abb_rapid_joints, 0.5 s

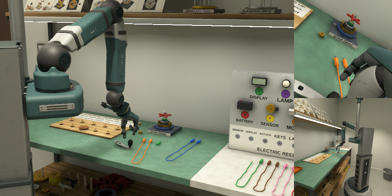R joints -39 57 127 -43 14, 391 293 892, -5 14 -99, 89 46 2, 25, tips 15 19 125, 16 74 125, 6 43 74. Torso joints 810. Base. Camera 18 -1325 1462, 26 94 -23, 96 -27 0
MoveAbsJ [-38.5,56.6,127.3,-42.8,14.0], vmax, fine, tool0;
g_MoveTo 24.8;
Set_thumb [15.3,19.0,124.5];
Set_index [15.5,74.5,125.0];
Set_middle [6.4,43.2,74.2];
Set_torso [810.2];
Set_base [0.0,0.0,0.0];

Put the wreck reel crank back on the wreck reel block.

MoveAbsJ [-37.8,58.5,126.7,-44.3,15.4], vmax, fine, tool0;
g_MoveTo 24.5;
Set_thumb [15.1,19.8,124.0];
Set_index [15.5,74.7,125.1];
Set_middle [6.4,43.2,74.1];
